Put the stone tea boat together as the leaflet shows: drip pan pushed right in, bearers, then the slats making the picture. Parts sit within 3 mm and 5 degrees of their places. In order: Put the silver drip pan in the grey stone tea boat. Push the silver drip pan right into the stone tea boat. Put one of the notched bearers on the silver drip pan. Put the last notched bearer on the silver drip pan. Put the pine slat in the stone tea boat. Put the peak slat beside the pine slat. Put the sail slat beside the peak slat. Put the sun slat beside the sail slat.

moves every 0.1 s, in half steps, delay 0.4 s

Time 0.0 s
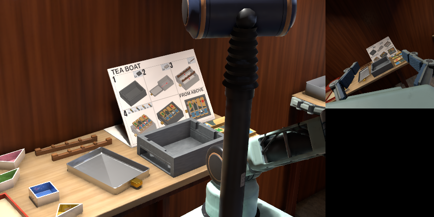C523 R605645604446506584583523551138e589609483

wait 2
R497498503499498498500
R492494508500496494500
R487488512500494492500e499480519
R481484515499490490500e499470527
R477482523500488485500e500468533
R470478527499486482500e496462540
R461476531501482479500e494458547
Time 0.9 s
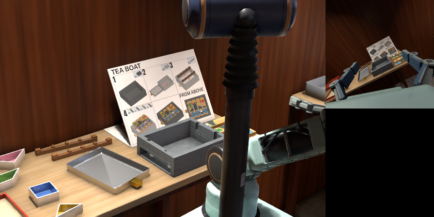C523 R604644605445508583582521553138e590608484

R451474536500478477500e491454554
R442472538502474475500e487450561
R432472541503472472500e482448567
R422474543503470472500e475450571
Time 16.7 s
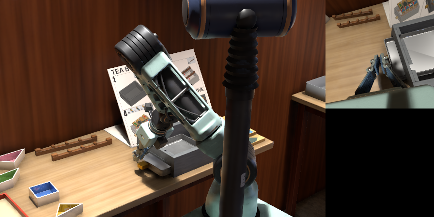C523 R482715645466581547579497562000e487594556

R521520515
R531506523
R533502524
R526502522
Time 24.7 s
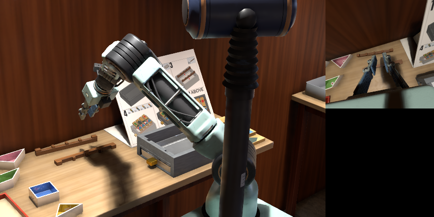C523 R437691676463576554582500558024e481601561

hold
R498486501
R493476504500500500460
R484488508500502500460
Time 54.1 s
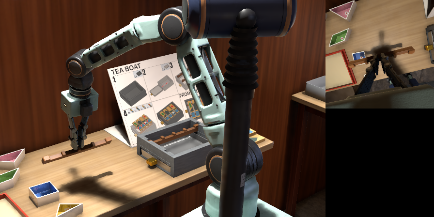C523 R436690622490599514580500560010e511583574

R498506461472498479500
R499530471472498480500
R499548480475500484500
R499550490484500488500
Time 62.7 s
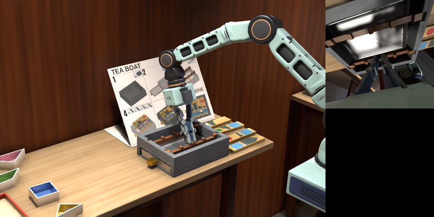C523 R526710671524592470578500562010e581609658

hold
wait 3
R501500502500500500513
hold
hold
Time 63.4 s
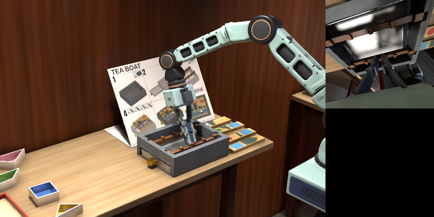C523 R526711671524592470578500562010e581609659

hold
R500496500
R500488500
R500478500
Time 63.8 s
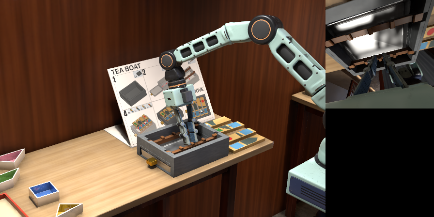C523 R526711672524592470578500562023e581609659

R500468500
R500466500
R499470498
R499478498
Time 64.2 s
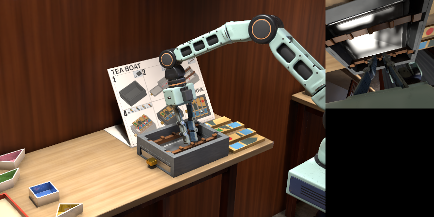C523 R526710672524592470578500562023e581609658

hold
R500496500
hold
R500500500
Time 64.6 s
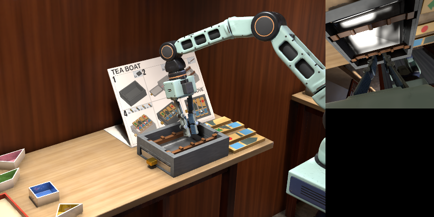C523 R526703671524592470578500562023e583606657

B498499500
B491493500
B481484500
B473477500
B470475500
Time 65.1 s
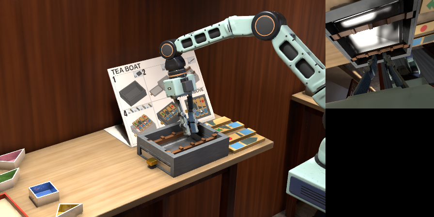C523 R526701671524592470578500562023e583606657

B473477500
B481484500
B492493500
R496502501500500500500
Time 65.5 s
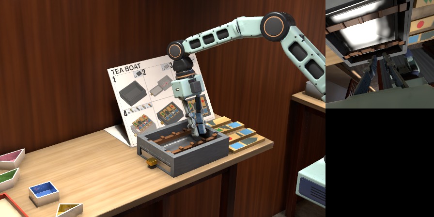C523 R535701670524592470578500562023e592606656

hold
hold
hold
hold
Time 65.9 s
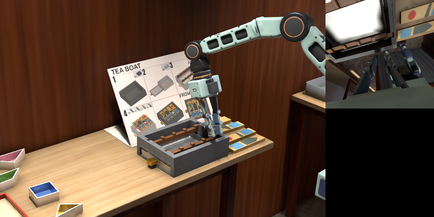C523 R547701668524592470578500562023e604606654

hold
R500500500500502500500
R501500502500504500500
R501500504501510498500
R502500506501516498500
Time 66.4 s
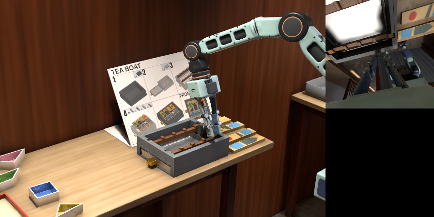C523 R546701668524592470578500562023e603606654

R502502508503522497500
R503502510503526495500e507502511
R501502512502532493500e508506514
R502502514504538493500e510504514
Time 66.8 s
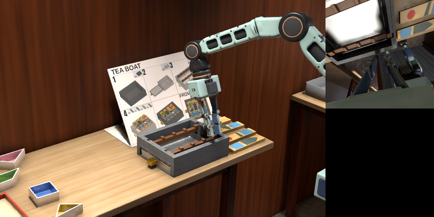C523 R546701669523592469581499559023e604606654

R504502515504542491500e512502513
R504502515504548491500e510502514
R505504519503552489500e512502515
R506502521501556487500e513504517
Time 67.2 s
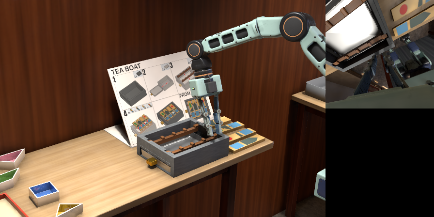C523 R547702671520592467592494538023e605606656

R504502524501560487500e515504517
R507502525502562485500e517504518
R507502525499568482500e518506520
R507502527499570482500e518504520
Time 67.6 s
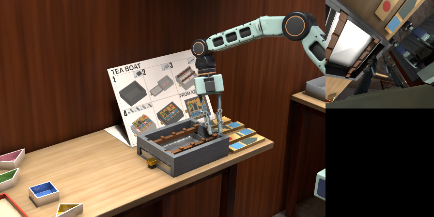C523 R547702675515592463599486507023e608606659

R508502531499574480500e522502519
R508500531496574478500e522504519
R509500533494576479500e522504519
R509500535492578477500e524504519
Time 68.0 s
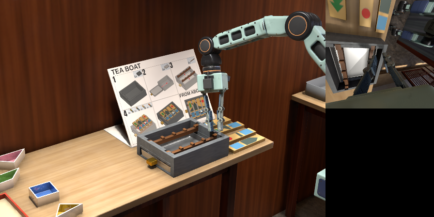C523 R549702681506590457585473454023e611607663

R511500534489580476500e526506520
R512500536487580474500e526506520
R512500538487580474500e525504518
R512498538485580475500e527504518
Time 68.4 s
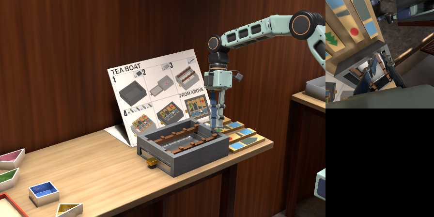C523 R550703688495589454541460418023e616608667

R514498538483580474500e529506517
R514496538481578476500e527504516
R514496538479576477500e529502515
R516496537479574477500e527504516
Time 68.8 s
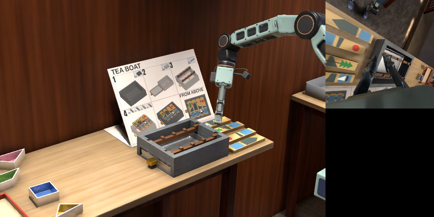C523 R553702696484586452478449417023e621609672

R516498537477572477500e526504514
R516498537475568478500e526506514
R516496537476566479500e526504512
R517496535474564480500e525504510
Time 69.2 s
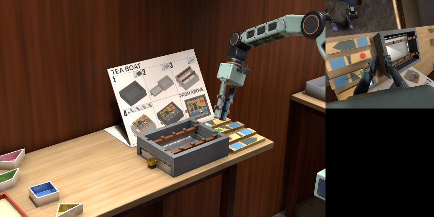C523 R556702705472583452428449454023e627610675

R516496531475560482500e523504508
R516498531477554483500e523502508
R516496529477552485500e523502508
R515496527478548487500e520502507
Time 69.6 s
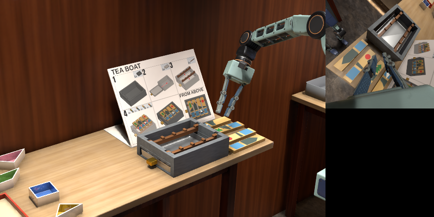C523 R560701713461580455409459506023e633611678

R515496525479542489500e518502506
R514496523481538491500e516502506
R513498519483534490500e516502504
R510498516485528491500e513502503
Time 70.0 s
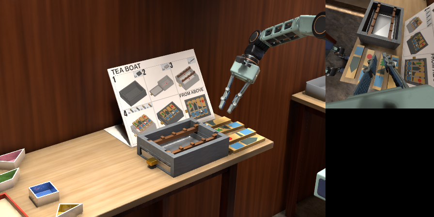C523 R563700719454578457415474545023e638612680

R508498514488524493500
R507500513489520497500
R506500509493514498500
R503500505495508497500
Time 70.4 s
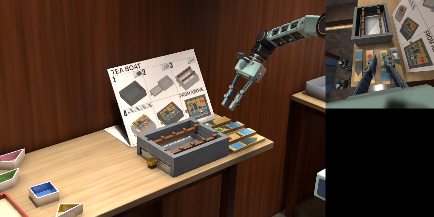C523 R566699724448575460432491573023e642613681

R501498502498504499500
hold
hold
R500522500500500500526
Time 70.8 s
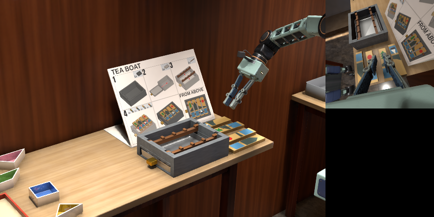C523 R568699727445574462442499581023e643613682

R500544500
R500556500
R500556500
R500550500
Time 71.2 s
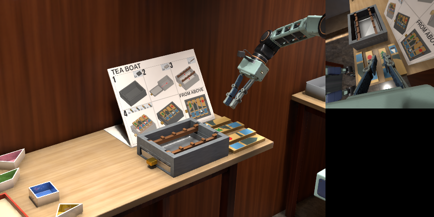C523 R568699727445574462444500583023e643613682

R500538500
R502522499
R502510499
R501504502
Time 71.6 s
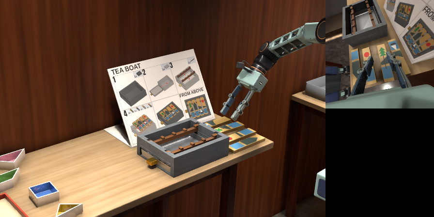C523 R568710727445574462444500583049e643618685

hold
hold
hold
hold
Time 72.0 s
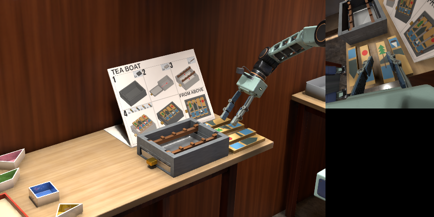C523 R568716727445574462444500583049e643621686

R494502502
R490506503
R489508505
R489508505500498500500
R491512504
R494518502
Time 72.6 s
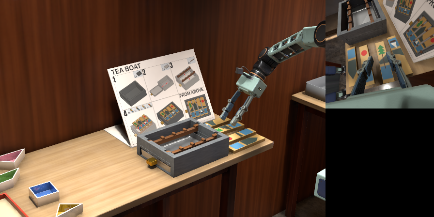C523 R567716727445574462444500583049e642621686

R498522501
R498524501
R500516500
R500506500
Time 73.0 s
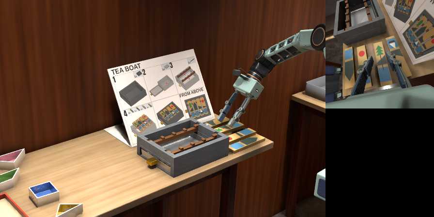C523 R565718728445574462443500582049e640624687

hold
R500500500502500499460
R500500500500500500460
R500498500500500500460
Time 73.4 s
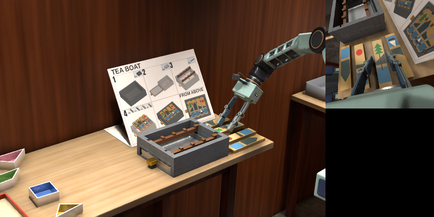C523 R565723728445574461443500582049e640627688

R500500500500500500490
R500500500500500500490
R500500500500500500490
hold
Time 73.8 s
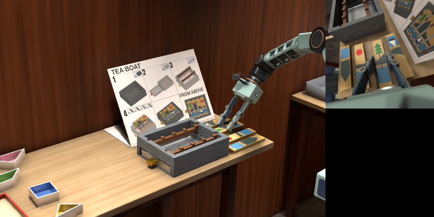C523 R565723728445574462443500582040e640627688

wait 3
R500474500500510500500e516474492
R498446501500520500500
R497424497500528500500
R490416492500534500500
R479422483500536500500
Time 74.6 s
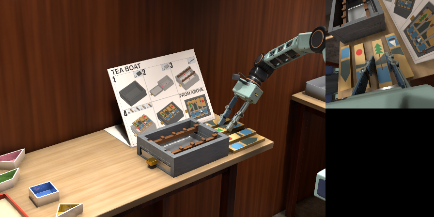C523 R565723728445574462443500582039e640627688

R468438471500536500500
R456460458500536500500
R447476448500536500500
R438488438500536500500
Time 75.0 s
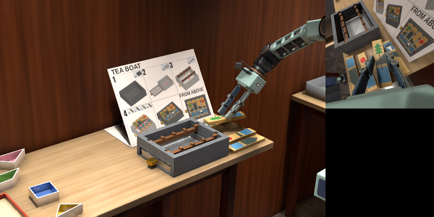C523 R563708728438574474461500592039e645611681

R433496435500538500500
R433498433500538500500
R433498433500536500500
R432498431500536500500
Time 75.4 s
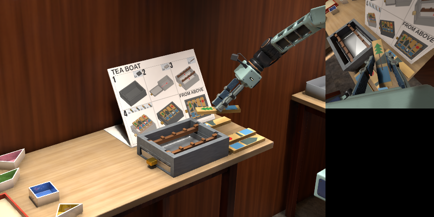C523 R554698719434575492489500599039e644595667

R435500432500538500500
R435498432501538502500
R433498433501536502500
R431498433500538500500
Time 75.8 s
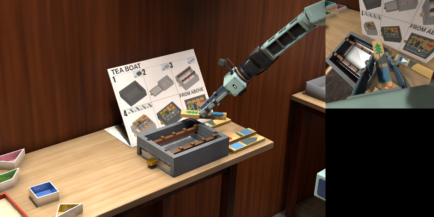C523 R539698704435575511518500598039e638588656

R430496432500538500500e427506445
R434498431500538500500
R438500436500536500500
R441502441500532500500
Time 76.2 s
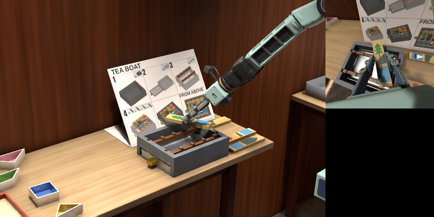C523 R525698689440575530545501589039e626585645

R452504451500528500500
R471514468501516502500
R486522485501508502500
R495518497
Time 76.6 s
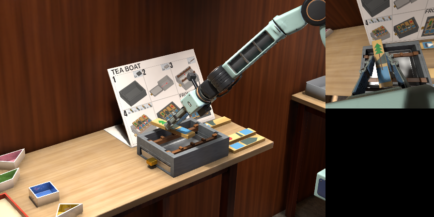C523 R513698676450575543566500575039e611589636

R498508501
R500502500
hold
hold
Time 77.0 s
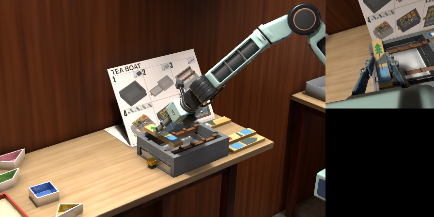C523 R504701666459575552579500562039e601594633

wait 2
R511502495
R519504493501500498500
R515500494
R509500496
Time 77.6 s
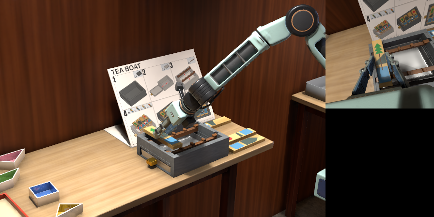C523 R503702666459575552579500562039e601595633

hold
hold
hold
hold
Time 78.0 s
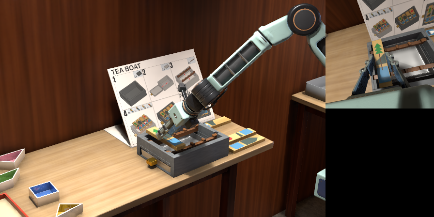C523 R506703665460575552579499562039e602594632

hold
R500502500
R500508500498500501500
R500510500
R500512500
R500512500
R500510500
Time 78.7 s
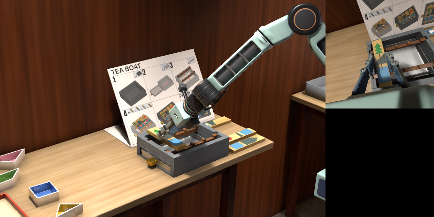C523 R507703665460575552579499562039e602594632

R500510500
R500510500
R500512500
R500512500
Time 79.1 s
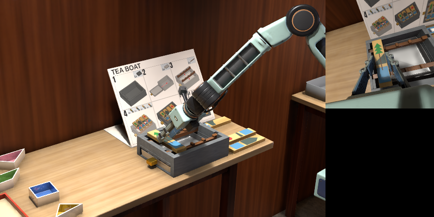C523 R507705665460576552579500562039e601595633

R500508500
R500500500
hold
hold
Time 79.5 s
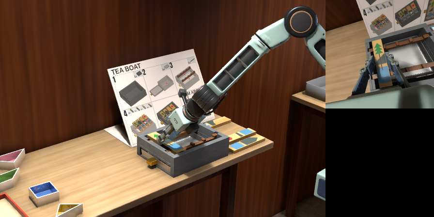C523 R507707665460575552579500562039e600596633

hold
hold
hold
R500500500500500500510
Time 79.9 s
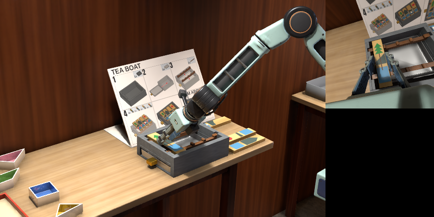C523 R507708665459575552579500562039e600596633

R500500500500500500504
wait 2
R498498499
R498490499
R500478500500502500500
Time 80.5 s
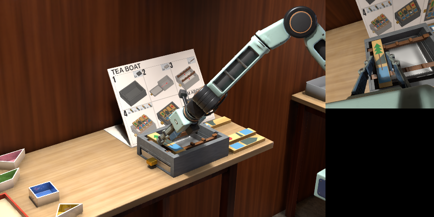C523 R507708665460575552579500562044e600596633

R505466503500510500500
R512464507500518500505
R526472512499526498500
R544484519498530499500
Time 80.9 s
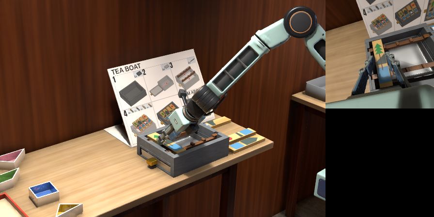C523 R506707665460575552579500562043e600596633

R556494524498534501500
R563500529500536500500
R563504529499536498500
R564504531499536498500
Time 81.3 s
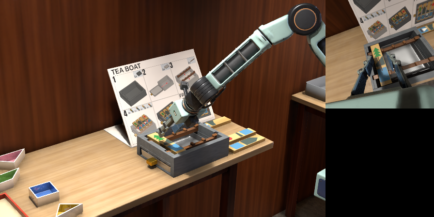C523 R510700666467576556586499551048e602593631

R566502530500536500500
R565502528500538500500
R563502529500538500500
R563504529498536499500
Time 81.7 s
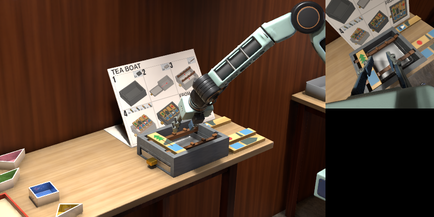C523 R523700672483576562596500527048e604592631

R565504528498536499500
R566502530500536500500
R565502528500536500500
R565502528498536501500
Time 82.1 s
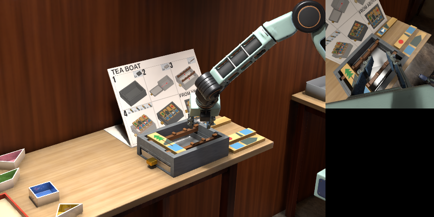C523 R537700679500576565600500499048e605591631

R563502529498536499500
R565502528499538498500
R565504526500536500500
R563504529500536500500
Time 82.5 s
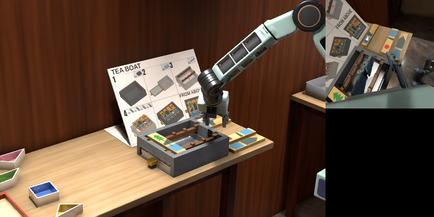C523 R550701685515577562597500476048e606591634

R559512526500536500500
R549524522498534501500
R537538515500528500500
R521546509500522500500
